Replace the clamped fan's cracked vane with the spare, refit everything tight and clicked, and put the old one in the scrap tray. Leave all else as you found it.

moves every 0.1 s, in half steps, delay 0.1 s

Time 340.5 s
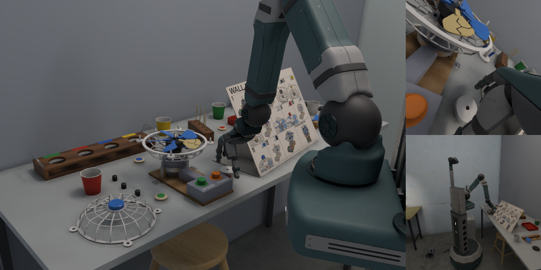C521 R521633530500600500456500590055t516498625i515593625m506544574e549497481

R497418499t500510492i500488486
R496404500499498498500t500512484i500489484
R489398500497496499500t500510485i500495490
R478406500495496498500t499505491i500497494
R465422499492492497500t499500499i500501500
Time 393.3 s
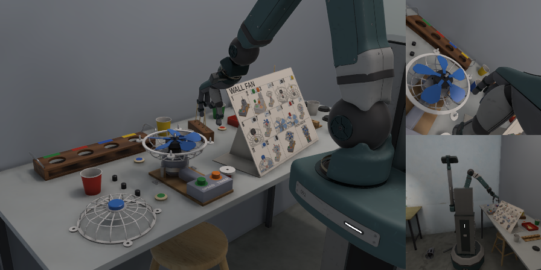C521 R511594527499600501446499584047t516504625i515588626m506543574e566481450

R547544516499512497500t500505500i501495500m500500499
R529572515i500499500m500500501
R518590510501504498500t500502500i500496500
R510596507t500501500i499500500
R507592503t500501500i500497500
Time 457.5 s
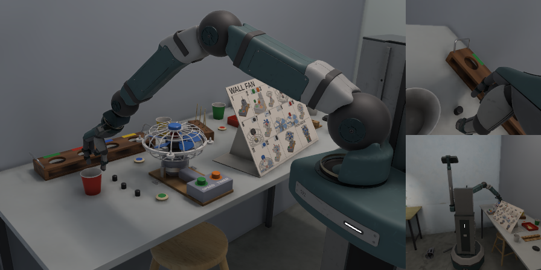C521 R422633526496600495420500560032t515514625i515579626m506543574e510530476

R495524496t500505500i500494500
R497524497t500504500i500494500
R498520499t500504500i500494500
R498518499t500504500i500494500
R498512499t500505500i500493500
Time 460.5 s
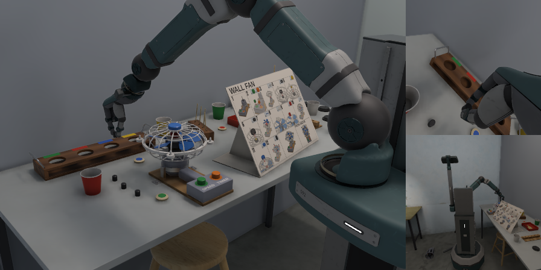C521 R441603530496600496425499566003t516531624i516555626m507545563e529503471

R563456514500508500500
R549496513499506497500
R533534510499504497500
R517550507
R507544503500502500500
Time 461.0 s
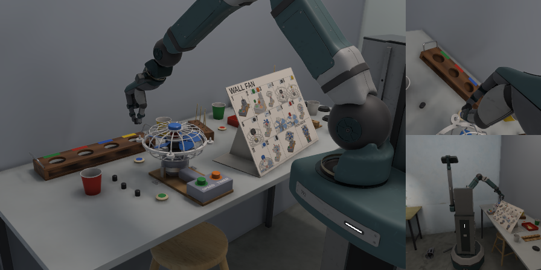C521 R454601533496600496429500570003t516531624i516555626m507545563e534499470

R502526501
hold
hold
hold
R500504500
R500508500
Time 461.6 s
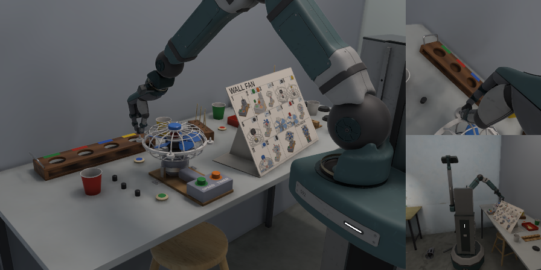C521 R454606533496600496429500571003t516531624i516555626m507545563e533501472

R500510500
R500510500
hold
R500502500
hold
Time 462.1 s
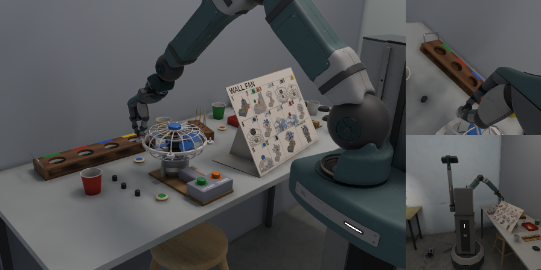C521 R454608533496600496429500571003t516531624i516555626m507545563e532502472

hold
R500506500t500507498i501493497
R500512500t500501500i500499500
R500510500t500498500i500502500
R500502500t500496500i499504500
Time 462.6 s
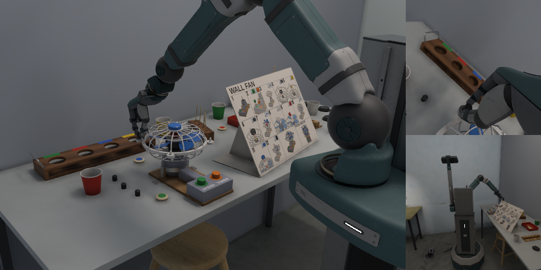C521 R454610533496600496429500571006t515530624i516557626m507545563e532502473

R503494499t500495500i499509499m500500502
R504488500t500495500i499509499m500497504
R504482500t500499500i500506500m500499507
R507476499t500503500i500502500m500500504
R507480499t500504500m500500503
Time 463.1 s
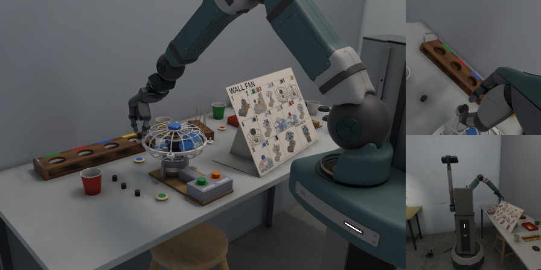C521 R455606533496600496430500571013t515526624i515565625m507543569e534500471

R506488501i500499500m500500502
R504494502
Rm500500502
Rm500500502
Rm500500502
Rt500505500i500495500m499501503
R496502498
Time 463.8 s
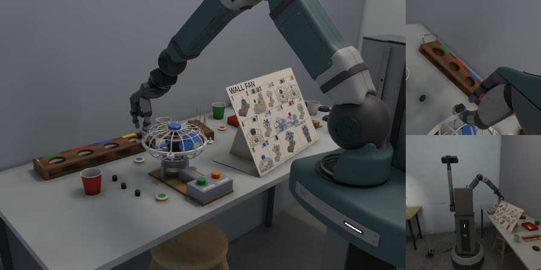C521 R456604533496600496430500571010t515529624i515565626m507543572e534499471

R494504498i500494500
R494506499t500505500i501494500m500500501
R494506499i501494500
R496504498t500504500i501494500
R498504499t500505500i501494500
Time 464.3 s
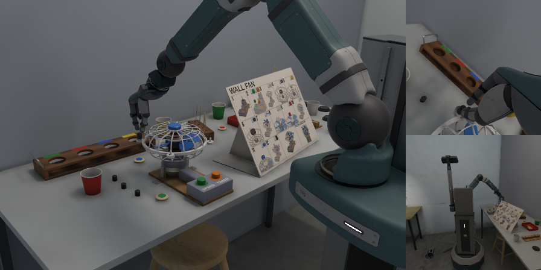C521 R455606533496600496430500571000t516536624i516556626m506544574e533500471

R500506500
R500508500t499505500
R500510500t500504498i501495498
R500514500t501517493i503482492m500500498
R500518500t504530485i506468483m500500497
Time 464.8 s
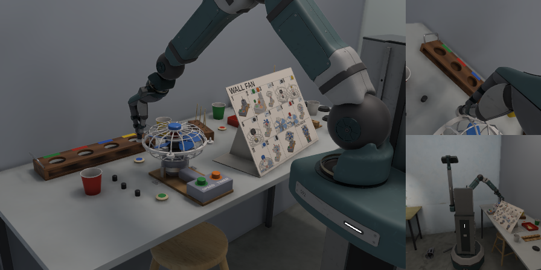C521 R455607533496600496429500571000t515540624i517552626m506544574e533501472

R501526498t505537479i508462476
R501532498t505533483i507467481m500500497
R501538498t504529487i506472485m500500497
Rt504524489i505477488m500500497
Rt503519493i504482492m500500497
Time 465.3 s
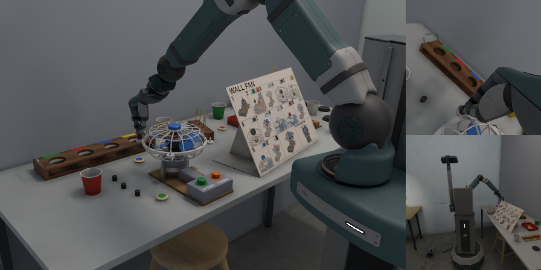C521 R455608533494600497430498571000t514541624i517549625m506544570e532502472

Rt502514495i502487494
Rt501509497i501492497m500500499
Rt501506498i501494498m500500501
R501526498t501501499i500501500m500500502
R501514498t501490500i499512501m500500505
R500502500t501483501i498521502m500500506
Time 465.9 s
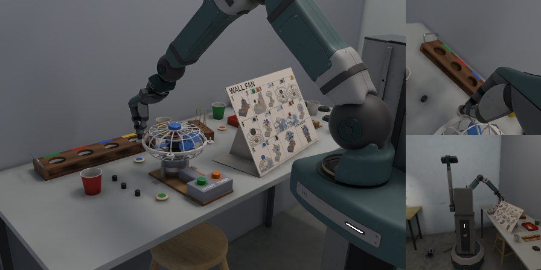C521 R455608533495600496430499571000t514540623i517551625m506544570e532501472

R501490498t501482501i498522500
R500474500i498522499
R499462497t500495500i500507499
R494458489500496500500t500499500i500501500
R489464476501492498500
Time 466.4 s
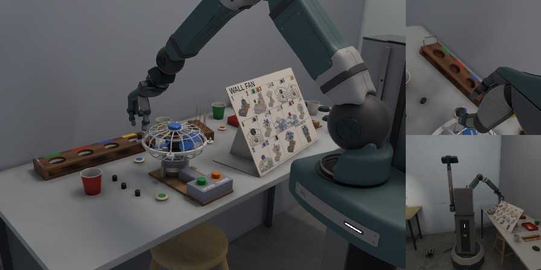C521 R454601532496600496429500570021t515522624i515573625m506544574e535498469

R481494459503488497500i500497500
R476528444503484497500
R472554438503482497500i500499500
R472566438503482497500
R476576446503484497500
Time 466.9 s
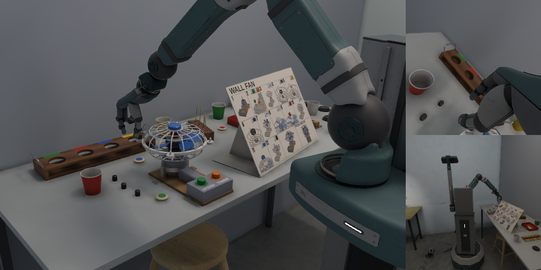C521 R449607520498600498420500560020t515523624i515571626m506544574e532498466

R480582454503486499500
R486582468503492499500
R491576481500494500500
R496562489
R498546495
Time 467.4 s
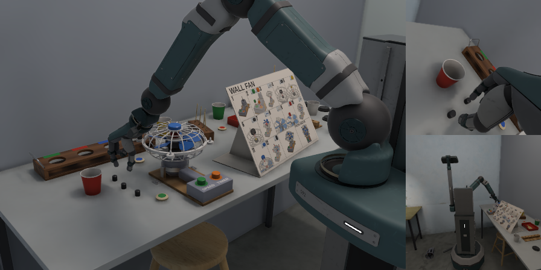C521 R445629511500600500415500552020t515523624i515571626m506544574e520510469

R499524497
R500508500500500500500
hold
hold
R500516500t500505500i500494500
R500530500
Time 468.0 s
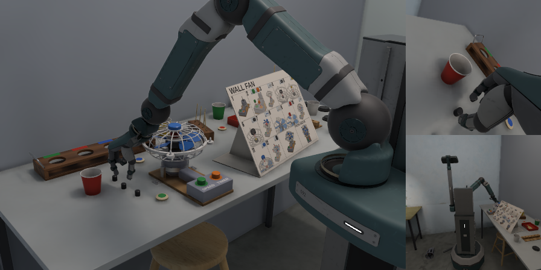C521 R445632510500600500415500552020t515523624i515571626m506544574e519511470

R500536500t500505500i500494500
R500530500t500504500i500494500
R501518498t500504500i500494500
Rt500504500i500494500
Rt500504500i501493500
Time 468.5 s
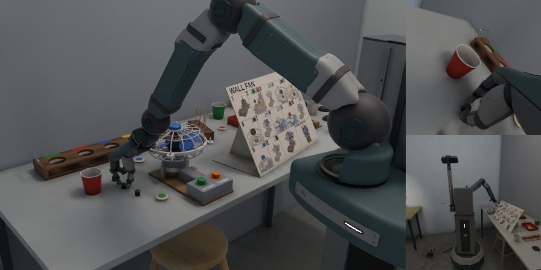C521 R445640510500600500415500552008t515530624i515562626m506544574e516516471

Rt500504500i501494500
Rt499500500
Rt500505498i501494497m500500499
Rt501510497i502490496m500500497
Rt502515495i502488495
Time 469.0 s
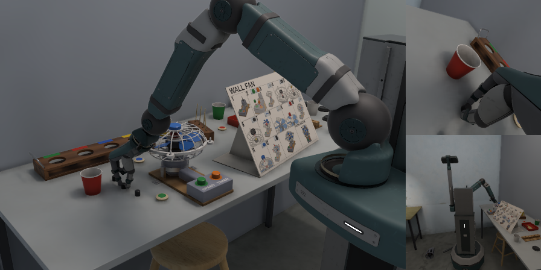C521 R445640510500600500415500552004t515531624i516557626m506544574e516516471

Rm500500497
Rm500500497
R500498500m500500497
R500484500i501488496m500500497
R503464499
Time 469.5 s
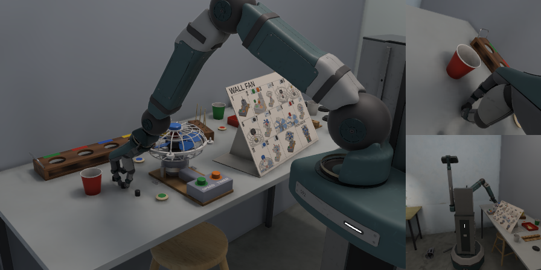C521 R445639510500600500415500552002t515533624i517557625m506544569e516515471

R512440492m500500497
R524424484
R538416477
R549416473t501511497i502487495m500500497
R559418475500502500500
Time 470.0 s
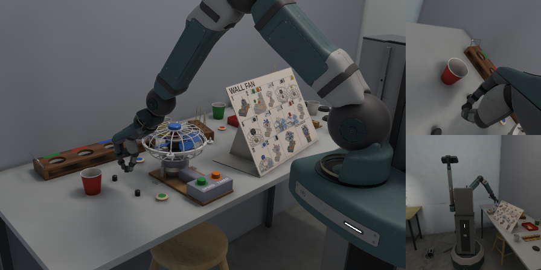C521 R451621507500600500415500552002t516534624i516557626m506544566e529500464

R563418479
R566422487499506497500m500501498
R569426497499508497500
R570438504498510499500
R568456510498510499500
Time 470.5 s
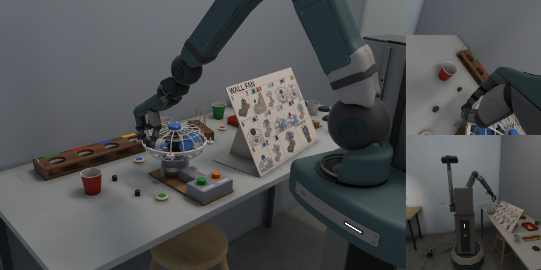C521 R469600503499600500417499556003t515533624i516556625m506545563e549485453

R555496515501510498500
R538534514501506498500
R519550511499504497500
R508544506
R504526502t502513496
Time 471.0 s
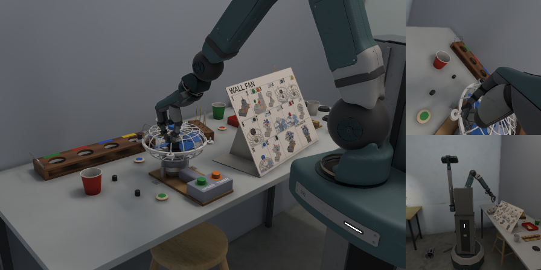C521 R480604505500600500421500562003t515533624i516556625m506545562e550486455

hold
hold
hold
R499504502
R499508502
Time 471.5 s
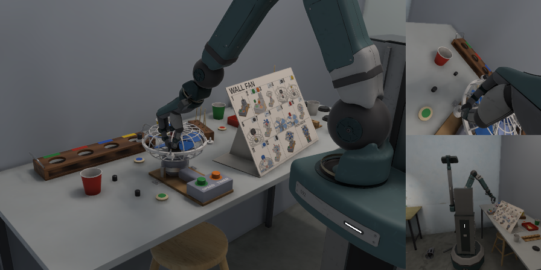C521 R480606505500600500421500562003t516533624i516556625m506545562e549486456

R498510499
R498510499
R500506500
hold
hold
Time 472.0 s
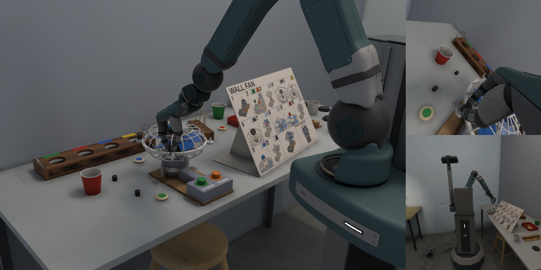C521 R480608505500600500421500562003t516533624i516556625m506545562e548487457

hold
R500506500t501506498i501494498
R500512500t499500500i500499500
R500510500t500498500i500502500
R500502500t500496500i499504500
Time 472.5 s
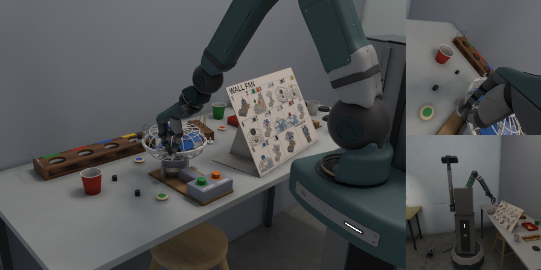C521 R480610505500600500421501562005t516531624i516558626m506545562e547487458

R501494498
R501486498
R503480499t500501500i500504500m500499504
R506478501
R506482501502502501500i500503500m500499508
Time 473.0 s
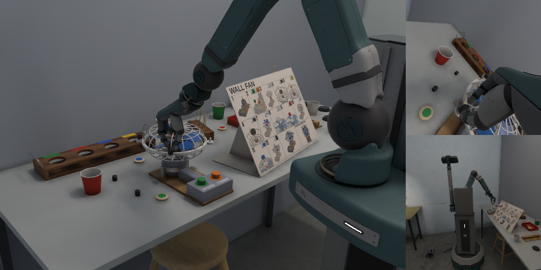C521 R480606505500600500421500562009t516529624i516563625m506544565e550486455

R506486501t499500500m500500505
hold
Rm500500502
Rm500500502
Rm500500502
Rt500504500i500494500m500500503
R498502499500500500500
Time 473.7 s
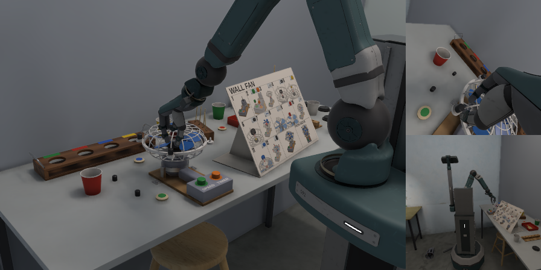C521 R481604505500600500422500562010t515529624i515564626m507544571e551485454

R494504498i500494500
R492506499t500503501i501494500
R494506499500498500500t500503501i501494500
R496506500t500504500i501494500
R498504499500500500500t500506499i501495499
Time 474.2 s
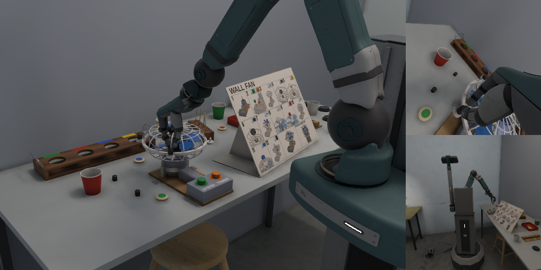C521 R480606505500600500421500561000t515535625i516555626m507544574e550486455

R500504500t500506499
R502506501t500505500
R500512500t500504500i500499500
R500516500t500502500i500499500
R500518500t500504498i500495498m500500499
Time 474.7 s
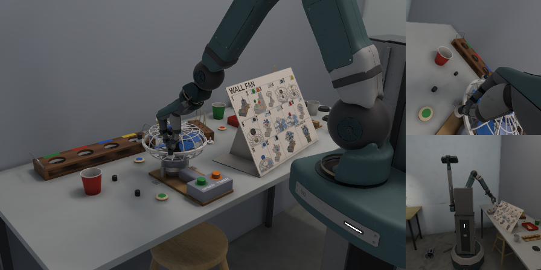C521 R480607505500600500421500562000t515540625i517552626m507544574e548486456

R500526500t502519493i503480492m500500497
R500532500t505532483i507467481
R500534500t506540477i509461474m500500497
R500536500i508461474m500500497
Rm500500497
